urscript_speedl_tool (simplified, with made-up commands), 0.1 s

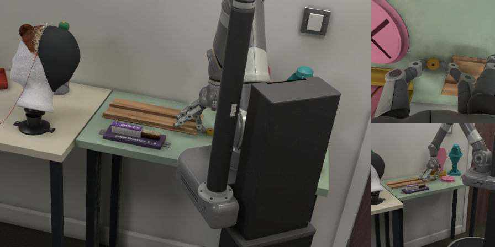R 190 1034 1808, 0 100 0, -99 0 14, 29, tips 0 -27 176, 30 124 157, 0 25 178, -30 124 157. Base. Camera 1059, 5 49 87, 100 -9 0

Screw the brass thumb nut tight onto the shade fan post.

speedl(in_tool([0.000, 0.000, -0.040, 0.00, 0.00, 0.00]), a=5)
rq_move(235)
set_thumb([0.000, 0.029, -0.010])
set_index([0.000, -0.019, 0.019])
set_middle([0.000, -0.042, -0.022])
set_ring([0.000, -0.013, 0.013])
set_base([0.000, 0.000, 0.00])
